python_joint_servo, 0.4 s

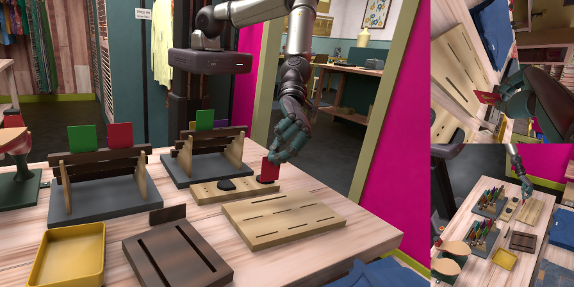R joints -28 76 -52 85 -8 2 24, 667 -179 123, -6 -66 -75, 99 -12 3, 0, tips 15 41 125, 24 54 125, 7 53 126, -10 42 56, -22 41 51. Torso joints 811. Base. Camera 1051 -581 355, -78 51 -36, 52 85 6
arm.servo_j([-0.489, 1.332, -0.900, 1.477, -0.136, 0.029, 0.415])
arm.gripper.move(0.000)
arm.move_thumb(0.015, 0.041, 0.125)
arm.move_index(0.024, 0.054, 0.125)
arm.move_middle(0.007, 0.053, 0.126)
arm.move_ring(-0.010, 0.042, 0.056)
arm.move_little(-0.022, 0.041, 0.051)
torso.move(0.811)
base.move(0.000, 0.000, 0.000)

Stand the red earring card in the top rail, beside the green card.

arm.servo_j([-0.649, 1.156, -0.991, 1.857, -0.187, -0.127, 0.347])
arm.move_thumb(0.016, 0.054, 0.120)
arm.move_index(0.023, 0.049, 0.123)
arm.move_middle(0.006, 0.045, 0.122)
arm.move_ring(-0.010, 0.042, 0.057)
arm.move_little(-0.021, 0.041, 0.052)
